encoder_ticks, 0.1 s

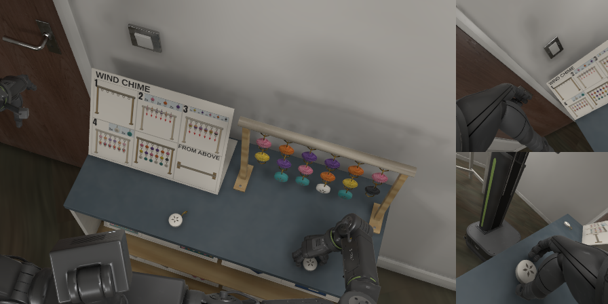R joints 28 73 -54 79 -64 78 75, 347 -420 780, -14 -2 -99, -13 99 0, 50, tips 13 8 105, 20 70 105, 6 70 106, -8 33 55, -18 33 50. L joints -9 124 33 107 108 -66 36, 478 308 1237, 0 0 -100, -100 0 0, 81, tips 13 10 103, 18 -89 104, 3 -90 105, -11 -90 102, -24 -88 86. Torso joints 722. Base. Camera -169 -264 2455, 44 7 -90, 15 -99 0
2361,2877,1436,2945,1319,2932,2904,50,13,8,105,20,70,105,6,70,106,-8,33,55,-18,33,50,1941,3459,2418,3268,3274,1295,2454,81,13,10,103,18,-89,104,3,-90,105,-11,-90,102,-24,-88,86,722,0,0,2048

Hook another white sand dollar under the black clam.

2361,2874,1433,2941,1317,2929,2901,50,13,8,105,19,70,105,5,70,106,-8,33,55,-18,33,50,1941,3459,2418,3268,3273,1295,2454,81,13,10,103,18,-89,104,3,-90,105,-11,-90,102,-24,-88,86,722,0,0,2048
